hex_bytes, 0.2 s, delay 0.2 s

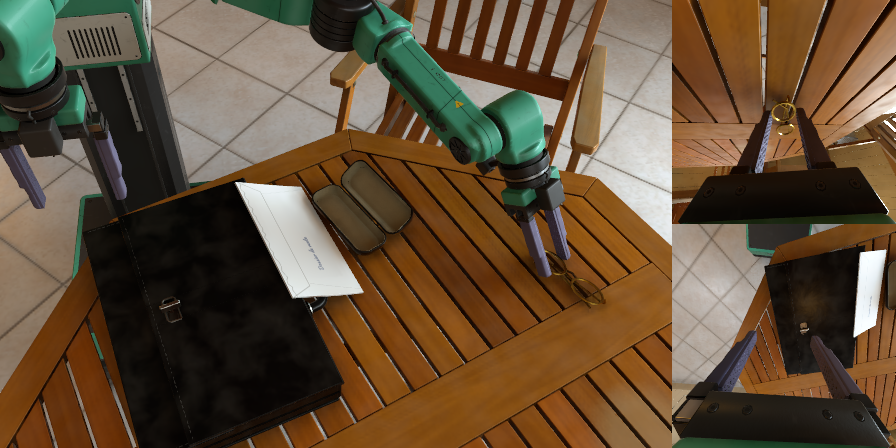R -296 577 510, 0 100 0, 99 0 16, 80. L 321 804 578, 37 83 -41, 74 0 67, 36. Camera 1556, 0 78 63, 100 0 0

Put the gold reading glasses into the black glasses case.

8057FE7FE8008008000007537A25F996280B9F3A12
